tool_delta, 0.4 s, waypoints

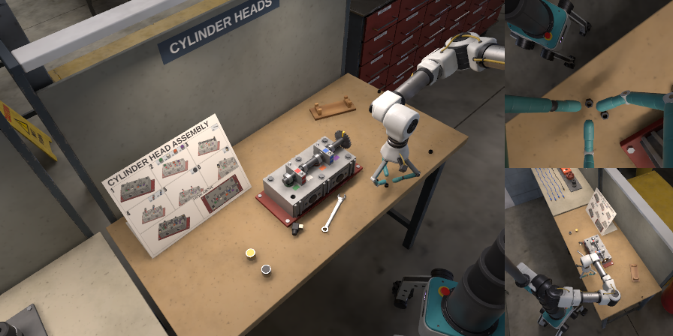R 355 1098 858, 0 100 -1, -89 1 45, 25, tips 0 -19 168, 16 9 167, -17 10 167. Base. Camera 1952, -8 75 66, 99 10 0

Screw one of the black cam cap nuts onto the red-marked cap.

R497502509500499478501t500500500i500500500m501500499 B500500500
